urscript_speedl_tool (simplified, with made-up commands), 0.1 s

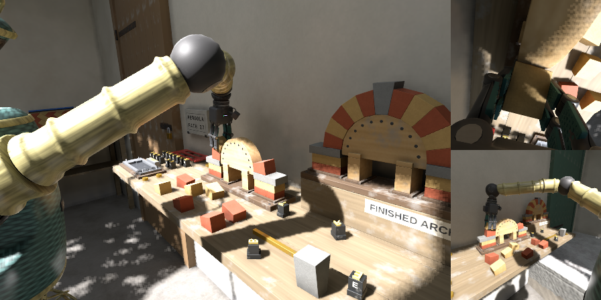R -35 230 1110, -9 99 12, -82 0 -58, 48. Camera 1246, -2 23 97, 100 7 0

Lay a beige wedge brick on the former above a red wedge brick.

speedl(in_tool([0.002, -0.001, 0.011, 0.00, 0.00, 0.00]), a=5)
rq_move(174)
